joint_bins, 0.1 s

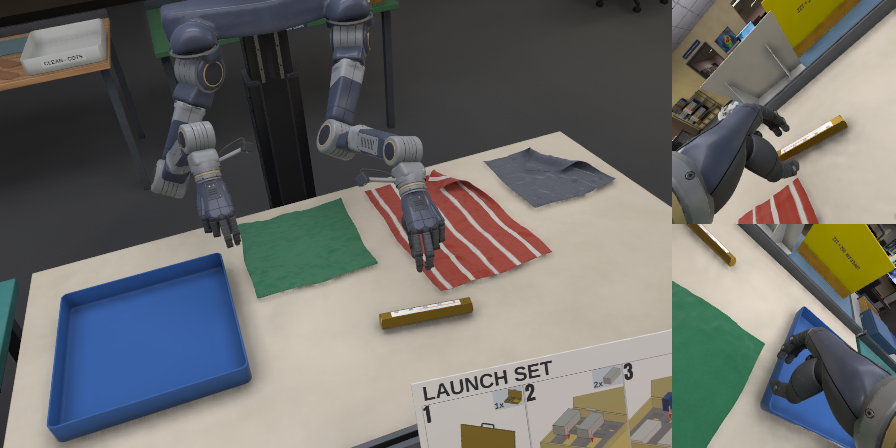R joints 56 37 -57 114 27 -94 18, 480 -248 127, 0 0 -100, 100 0 0, 34, tips 15 23 124, 24 71 125, 6 72 125, -10 40 66, -21 39 59. L joints -28 55 43 62 -17 -55 -22, 725 116 118, 26 -4 -96, -96 12 -27, 49, tips 15 -15 124, 24 -79 125, 6 -79 125, -10 -40 66, -22 -39 59. Torso joints 540. Base. Camera 1556 -257 916, -77 19 -60, 31 95 -10

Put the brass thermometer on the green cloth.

128 128 128 128 128 128 128 91 128 128 128 128 128 128 128 128 128 128 128 128 128 128 128 135 135 128 105 129 146 124 132 128 128 128 128 128 128 128 128 128 128 128 128 128 128 128 128 128 128 128
